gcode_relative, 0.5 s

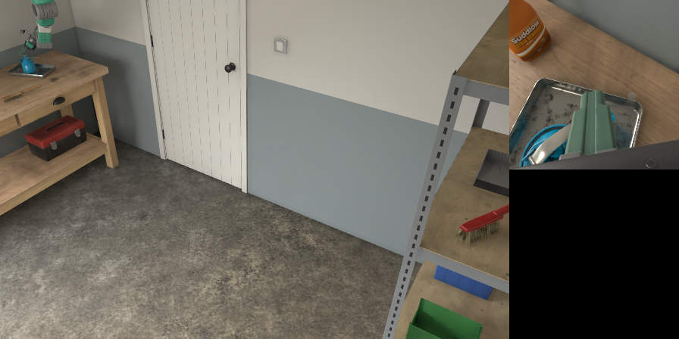R 542 340 336, -7 77 -64, 100 9 0, 0. Base. Camera -2999 -576 1607, 80 -18 -57, -22 -98 1

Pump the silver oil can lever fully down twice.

G91 G1 X5.2 Y-10.3 Z49.0 A0.2 B-0.2 C0.4 S41.0
